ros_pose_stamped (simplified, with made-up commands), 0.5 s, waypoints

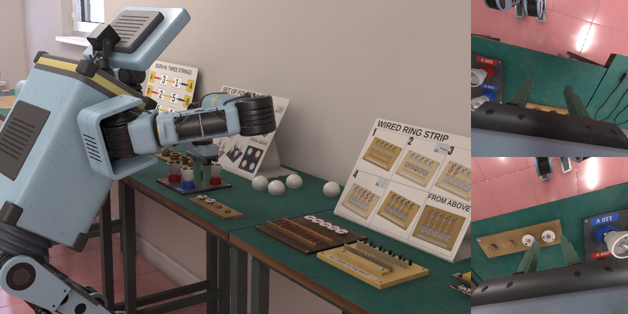R 370 -163 61, 0 1 -100, 7 100 1, 41. L 371 258 133, 0 0 -100, 7 100 0, 60. Base. Camera -689 -1739 603, 58 78 -24, 80 -60 1
right_pose: {position: {x: 0.3696, y: -0.1627, z: 0.0607}, orientation: {x: -0.035, y: -0.999, z: -0.005, w: 0.002}}
right_gripper: {position: 0.0411}
left_pose: {position: {x: 0.3714, y: 0.2584, z: 0.1327}, orientation: {x: 0.035, y: 0.999, z: -0.001, w: 0.002}}
left_gripper: {position: 0.0598}
base: {forward: 0.0000, left: 0.0000, turn_left: 0.000}

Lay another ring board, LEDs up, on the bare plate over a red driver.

right_pose: {position: {x: 0.3701, y: -0.1652, z: 0.0272}, orientation: {x: -0.035, y: -0.999, z: -0.002, w: 0.002}}
left_pose: {position: {x: 0.3716, y: 0.2589, z: 0.1331}, orientation: {x: 0.034, y: 0.999, z: -0.001, w: 0.002}}
base: {forward: 0.0001, left: 0.0000, turn_left: 0.000}
